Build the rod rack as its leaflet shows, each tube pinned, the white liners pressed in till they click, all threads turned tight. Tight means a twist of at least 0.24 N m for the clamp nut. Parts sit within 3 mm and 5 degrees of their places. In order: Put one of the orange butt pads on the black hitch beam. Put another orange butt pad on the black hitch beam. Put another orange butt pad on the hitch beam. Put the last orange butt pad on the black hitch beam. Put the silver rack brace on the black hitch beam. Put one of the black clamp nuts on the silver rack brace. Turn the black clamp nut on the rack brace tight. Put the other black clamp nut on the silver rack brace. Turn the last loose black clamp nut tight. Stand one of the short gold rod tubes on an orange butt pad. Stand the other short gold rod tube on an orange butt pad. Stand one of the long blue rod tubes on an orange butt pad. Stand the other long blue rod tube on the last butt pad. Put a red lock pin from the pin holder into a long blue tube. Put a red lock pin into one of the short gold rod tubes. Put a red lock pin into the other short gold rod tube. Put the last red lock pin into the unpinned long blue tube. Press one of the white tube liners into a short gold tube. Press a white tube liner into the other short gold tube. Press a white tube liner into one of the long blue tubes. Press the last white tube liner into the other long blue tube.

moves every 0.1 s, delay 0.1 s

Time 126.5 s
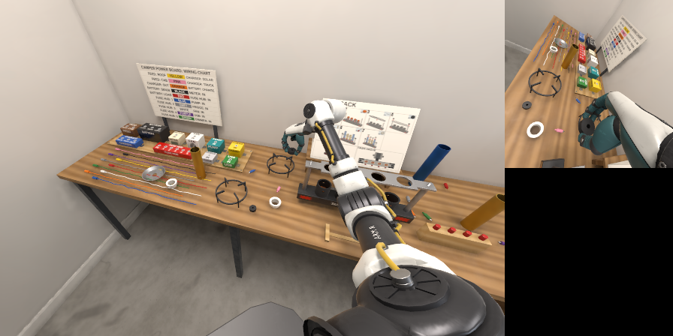C542 R542618409500600500423500564027t515524624i524565626m506566625r490542556l478542551e567598321 E472542

R536489490500480500500
R534492490500480500500
R531501491500480500500
R526507492500482499500
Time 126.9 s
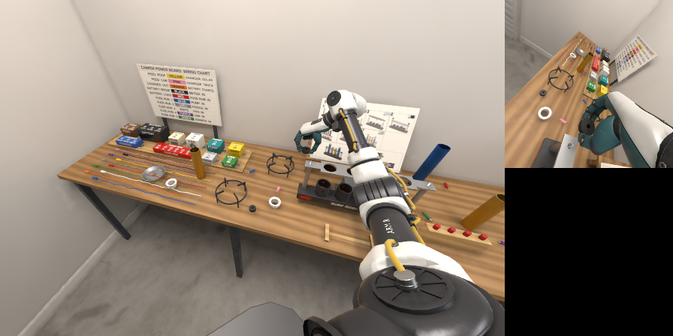C542 R555615406500600500409500542027t515524624i524565626m506566625r490542556l478542551e574590322 E472542

R515507494500488500500
R506502496
hold
hold
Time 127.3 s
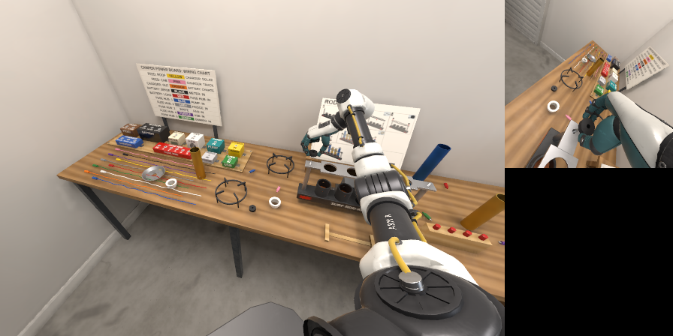C542 R561618405500600500404500529027t515524624i524565626m506566625r490542556l478542551e574586323 E472542

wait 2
Rt500512497m501495498r500501500
R499497498
R498497498
hold
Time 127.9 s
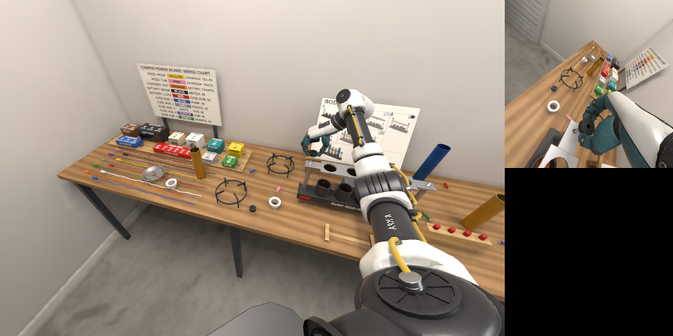C542 R561618405500600500404500529027t515524624i524565626m506567625r490542556l478542551e574586324 E472542

hold
hold
R500506497
R501514496
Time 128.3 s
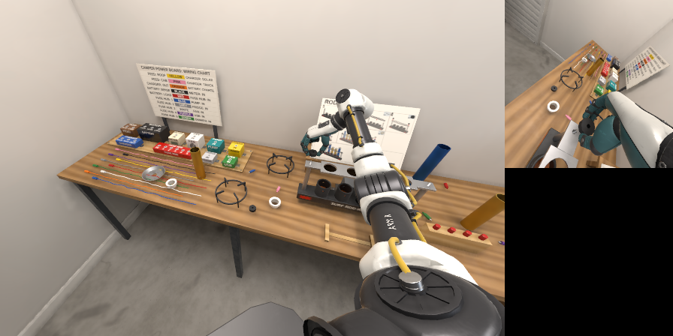C542 R561618405500600500404500529027t514524624i524565625m507567625r490543556l478542551e574586324 E472542

R501516496
R501511497
R500505498t502512497
hold
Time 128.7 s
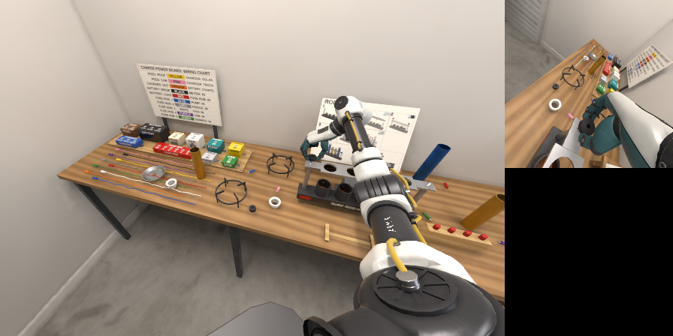C542 R561623404500600500404500529027t514524624i524565625m507567625r490543556l478542551e574588322 E472542

hold
hold
R499499497
R499501497
R499503498
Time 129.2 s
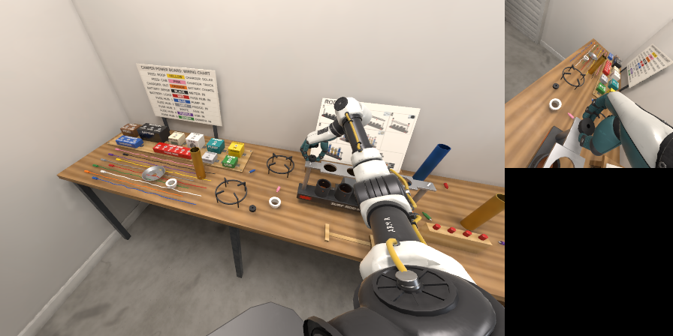C542 R561624404500600500404500529027t515524624i524565625m507567625r490543556l478542551e574588322 E472542

R499504498
R499504498
R499505497t503512498
R500504498
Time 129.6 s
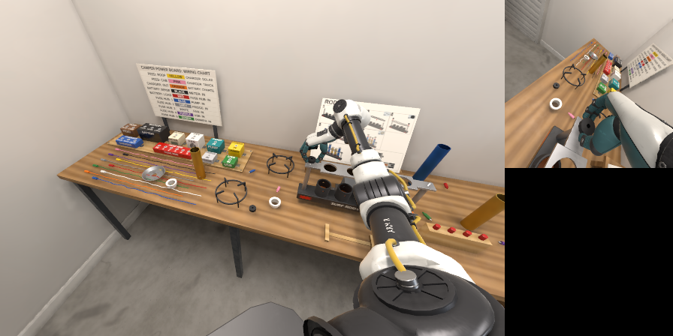C542 R561626404500600500404500529027t515524624i524565626m507567625r490543556l478542551e574589322 E472542

R500503497
R499498497
R500497497
hold
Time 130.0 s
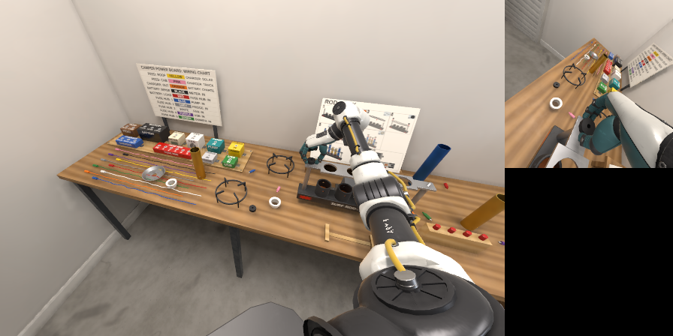C542 R561628404500600500404500529027t515524624i524565625m507567625r490543556l478542551e574589322 E472542

hold
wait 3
R500498497500503499500
R500498497500508499500t502513497i499492498m499493498
R501498497500523499500
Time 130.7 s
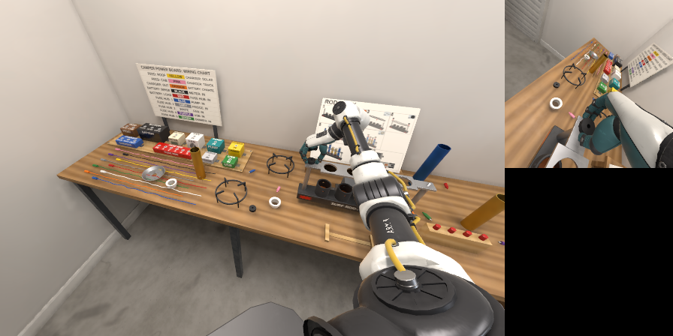C542 R561628404500600500404500529027t515525624i524565625m507567625r490543556l478542551e574590321 E472542

R501498498500537500500t503513497
R501498497500545500500
R500498497500547501500
R500498497500547500500
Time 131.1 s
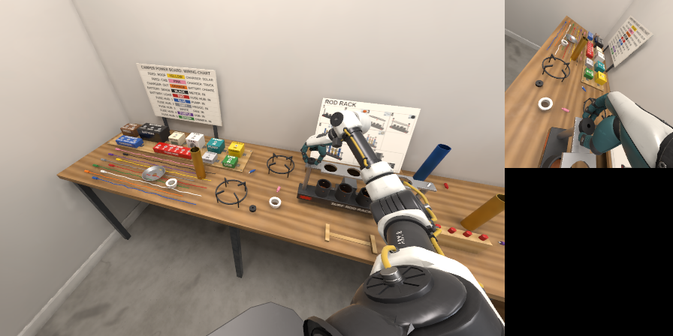C542 R561628404501600500424501565026t515526624i524565626m506568625r490543556l478542551e585593312 E472542

R500498497500547500500
R500498497500548500500
R500498497500551500500
R500498497500554499500t502510498i498490497m500490497
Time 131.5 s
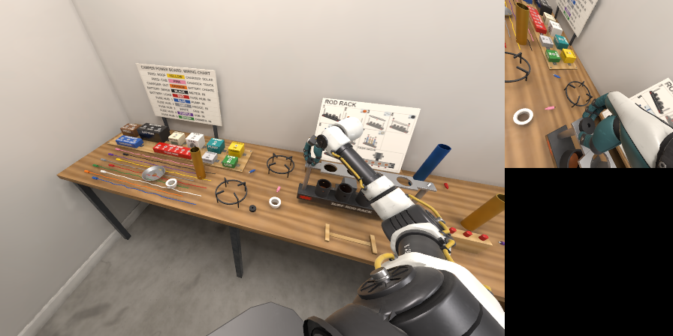C542 R561628404500600499468501595026t516526624i524566626m506569626r490543556l478542551e588598305 E472542

R500498497500556499500
R500498496499557499500
R500498496499556499500
R500498495499556499500t499510497i498489497m499491497
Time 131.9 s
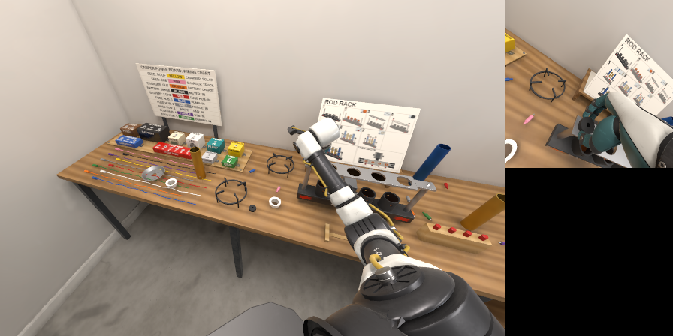C542 R561628404499600500546501589026t518526624i524567626m507568626r490543556l478542551e568610309 E472542

R500498495499556499500
R499498495499556499500
R499498495499554499500t497510497
R499498495499550499500
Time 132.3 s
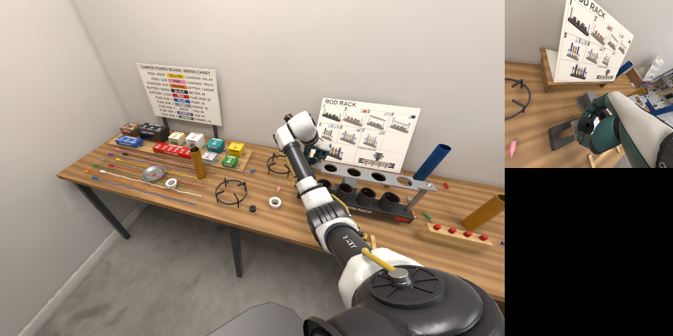C542 R562628404499600500593501536026t519526624i524567626m506567625r490543556l478542551e546607319 E472542

R499497495499536500500
R498497494499519500500
Rt496512497i499491498m500494498
hold
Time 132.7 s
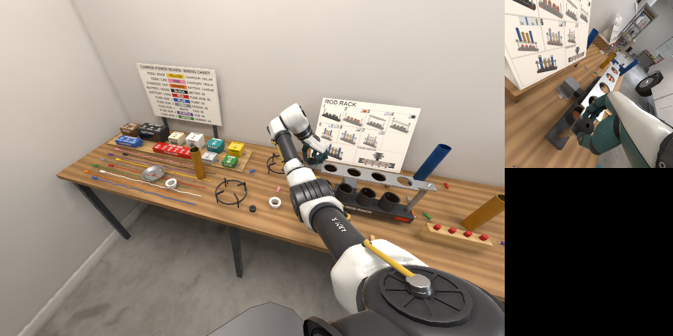C542 R562628404499600500599501488026t518525624i524566626m506567625r490543556l478542551e537596327 E472542

hold
R499497497500500500500
hold
Rt495512497
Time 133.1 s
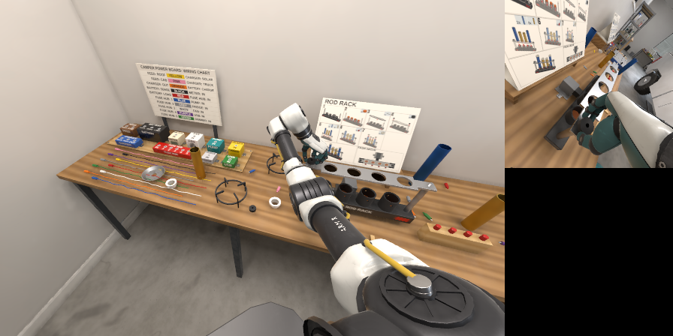C542 R562628404499600500599501487027t518525624i525566626m507567625r490543556l478542551e536596327 E472542

hold
R499497496500499500500t496509498i498493498m500495498
R498498496500496500500t499503499i499498499m500498499
R497498495499490500500t501499500i500501500m500501500
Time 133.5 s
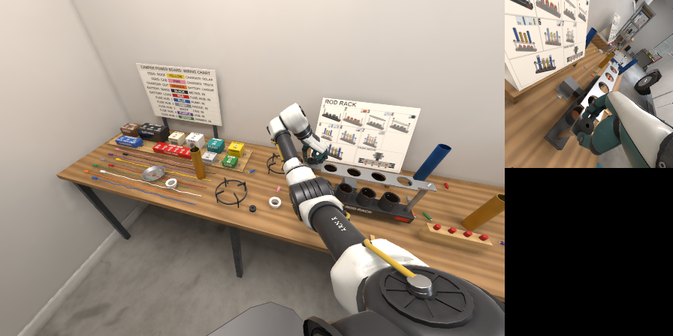C542 R562628404499600500599501487027t518524624i524566626m507567625r490543556l478542551e537596327 E472542

R497498495499474500500t500497500i500503500m500503500
R498498496500458500500t500496500i500503500m500503500
R500499498501448500500t500497500
R500498499501445500500t500501500
